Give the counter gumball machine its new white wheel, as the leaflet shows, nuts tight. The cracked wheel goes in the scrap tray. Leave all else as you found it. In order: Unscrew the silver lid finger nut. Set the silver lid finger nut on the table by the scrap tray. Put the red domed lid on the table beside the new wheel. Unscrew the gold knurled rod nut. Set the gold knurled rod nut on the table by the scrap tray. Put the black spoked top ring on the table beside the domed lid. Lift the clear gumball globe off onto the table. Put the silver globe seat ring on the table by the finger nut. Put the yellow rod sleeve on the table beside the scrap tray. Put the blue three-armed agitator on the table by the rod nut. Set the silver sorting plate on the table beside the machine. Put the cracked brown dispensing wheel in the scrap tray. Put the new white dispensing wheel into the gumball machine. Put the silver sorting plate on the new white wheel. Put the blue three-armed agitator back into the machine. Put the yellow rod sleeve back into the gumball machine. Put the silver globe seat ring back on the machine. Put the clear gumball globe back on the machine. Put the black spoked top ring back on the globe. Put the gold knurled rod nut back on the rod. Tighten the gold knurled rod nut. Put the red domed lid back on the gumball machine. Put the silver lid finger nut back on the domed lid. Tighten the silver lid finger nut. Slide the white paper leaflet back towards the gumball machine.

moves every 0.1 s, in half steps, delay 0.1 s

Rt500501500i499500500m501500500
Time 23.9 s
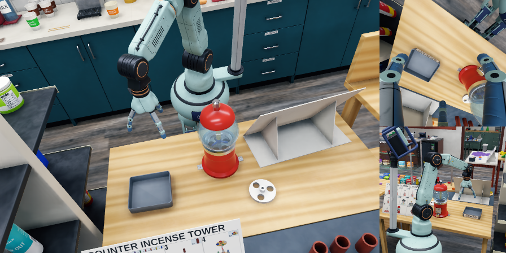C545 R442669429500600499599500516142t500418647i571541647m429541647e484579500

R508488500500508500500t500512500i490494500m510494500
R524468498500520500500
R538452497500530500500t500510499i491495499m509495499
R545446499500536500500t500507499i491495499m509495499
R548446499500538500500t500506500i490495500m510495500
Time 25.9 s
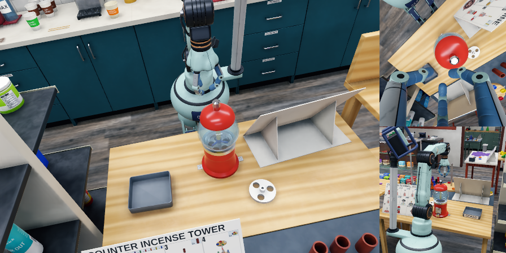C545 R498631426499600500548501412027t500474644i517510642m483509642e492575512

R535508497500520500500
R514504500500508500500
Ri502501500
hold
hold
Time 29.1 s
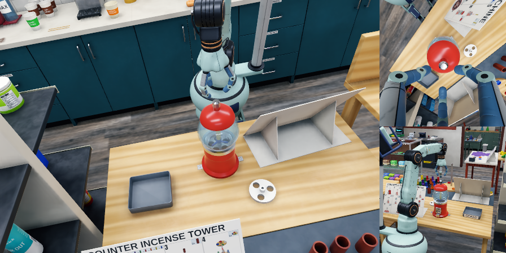C545 R504632426500600500537500407054t500465646i530517646m470517647e519577510

hold
hold
hold
hold
R501524499500508500500t500505500i496498500m504498500
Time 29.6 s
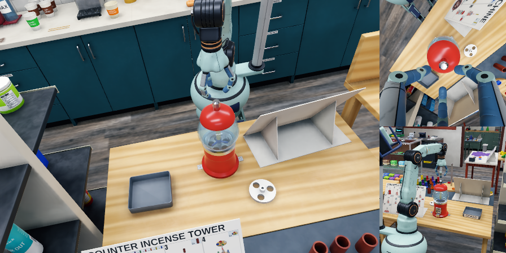C545 R504632426500600500537500407054t500465646i530517646m470517647e519577510

R501548499500518500500
R501556499500518500500t500505500i496498500m504498500
R501548499500512500500t500503499i496498499m504498499
R500540500t500513496i484491494m516491494
R500532500t500504499i495497498m506497498
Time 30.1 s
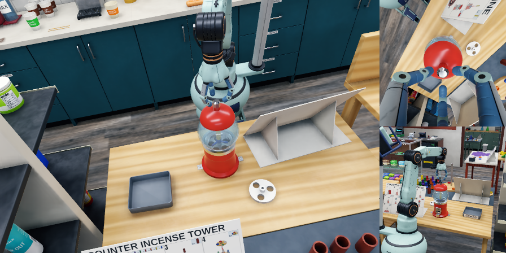C545 R504643425500600500527500404043t500471646i526515646m474515646e519577510

R500518500t500511497i487492495m513492495
Rt500493503i507504504m493504504
Ri509505505m492505504
Rt500491503i511506504m490506504
Rt500498501i504502501m496502501
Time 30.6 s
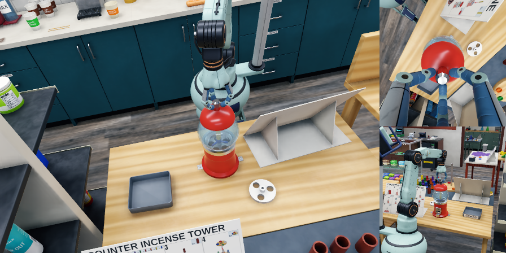C545 R504647425500600500526500404035t500474647i522513647m479512646e519577510

Rt500500499i500499499
Ri498499499
Rt500501499i498499499
Rt500505500i495497499m505497499
Ri495497500
Rt500504500m505497500
Rt500505500i496498500m504498500
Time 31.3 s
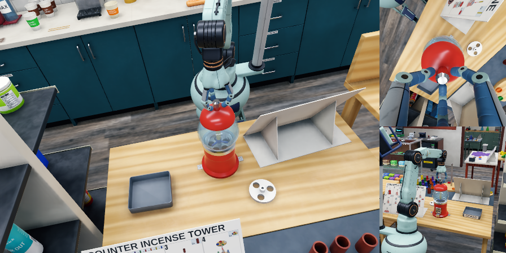C545 R504647425500600500526500404033t500476646i521512647m479512646e519577510

Rt500505500i495497500m504498500
Rt500505500i495497500m504497500
Rt500499500i495497500m504497500
Ri500500499m504497500
R500502500t500505498i494497497m504498498
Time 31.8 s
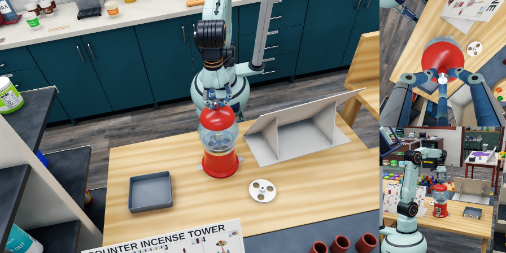C545 R504647425500600500526500404025t500478647i518510648m484508647e519577510

Rt500514495i485492492m512494493
Rt500517493i481489490m517491490
hold
R500500500500498500500t500514494
R500500500500480500500i482488490
R501500499500456500500
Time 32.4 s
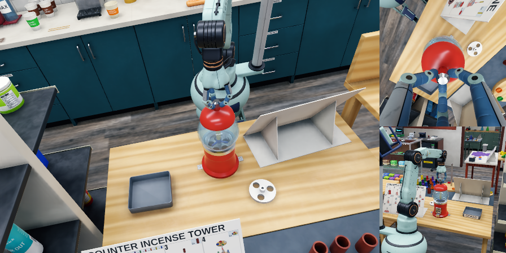C545 R504647425500600500529500404021t500481646i517510647m486508646e519577510

R500500500499430499500
R500500500499412499500
R500498500500402500500t500515493i481487489m518492490
R500498500500400500500t500516492i479485487m520490488
R500498500500402500500t500518491i477484485m522489486
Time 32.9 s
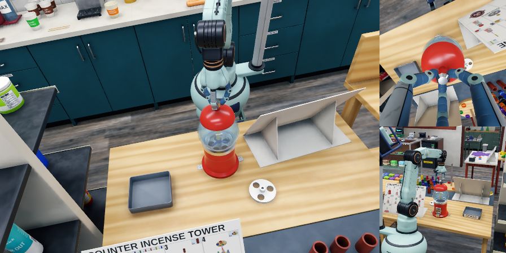C545 R504647425500600500586500449021t500481646i516511647m485508646e520577510

R499498501500402500500t500519490i476483484m523488485
R499498501501402499500
R499498501500402497500
R499498501499400499500
R499498501500402500500
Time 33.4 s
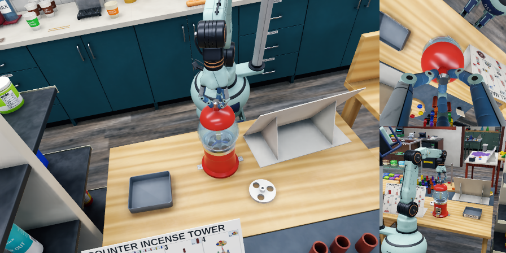C545 R505647425501600500596499529020t500482646i516511647m485508646e520577510

R499498501500400500500
R497496500500408500500t500518491i477482484m524489485
R497496500500442500500
hold
hold
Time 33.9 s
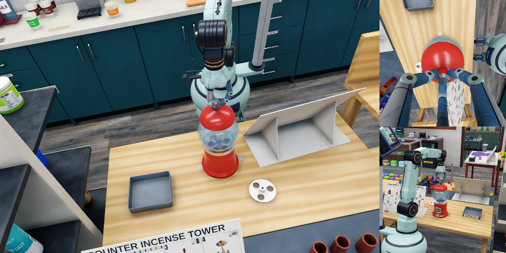C545 R505647425500600500546500589020t500482646i516511647m485508646e520577510

hold
Rt500509496i488490493m513494493
Rt500501500i499500500m501500500
Rt500498500i502501500m498501500
R497498500500510500500t500496500i504501500m497502500
R499500499500548500500t500491499i508503499m492504499
R500500500500588500500t500492500m492505499
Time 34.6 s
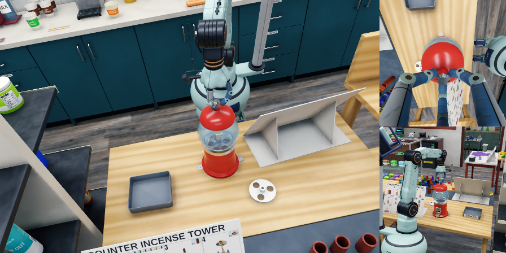C545 R504647425500600500551500586028t500478646i519512647m481510647e520577510

R500500500499606501500t500495500i504502500m494503500
R500500500499608501500m498501500
R500500500500608500500i500499500
R500500500501608501500i500499500
R500500500501608501500
